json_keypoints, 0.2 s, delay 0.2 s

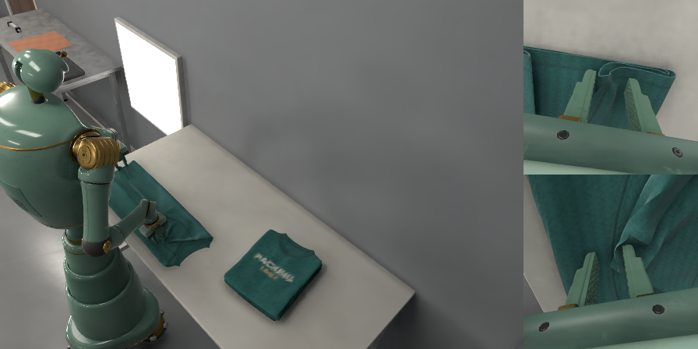R 194 -246 30, 15 -3 -99, 99 -6 15, 28. L 407 232 33, 16 -2 -99, 97 -19 16, 33. Base. Camera -526 -1205 1496, 62 39 -68, 57 -82 5
{"right": {"points": [176.5, -242.3, 148.5, 170.6, -244.8, 26.3, 217.5, -247.7, 33.4]}, "left": {"points": [388.0, 235.3, 151.3, 433.0, 227.4, 37.1, 381.3, 237.3, 28.5]}, "base": [0.0, 0.0, 0.000]}

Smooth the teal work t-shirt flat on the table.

{"right": {"points": [171.5, -241.2, 149.7, 165.7, -243.8, 27.5, 212.6, -246.7, 34.6]}, "left": {"points": [378.7, 237.3, 169.0, 423.6, 229.5, 54.8, 371.9, 239.3, 46.3]}}
